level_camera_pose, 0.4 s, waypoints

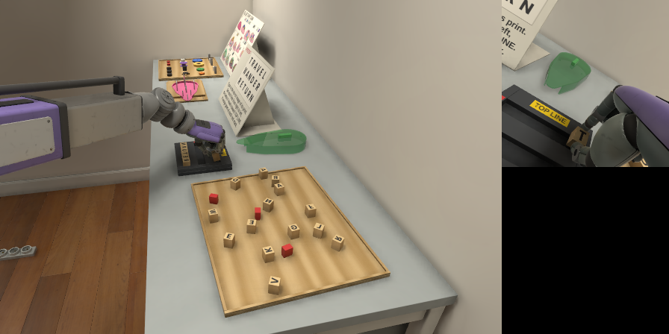R -100 512 897, 11 98 19, 97 -15 20, 1, tips 16 33 121, 16 64 122, 6 33 72, -8 29 66, -17 31 58. Base. Camera 1385, 1 53 85, 100 -1 0
R475628474511598519597485520001t500500500i500500500m500500500r500500500l500500500 B500500500

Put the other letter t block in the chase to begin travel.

R474629474506598519597490520000t501507498i500495499m500500501r500500498l501500501
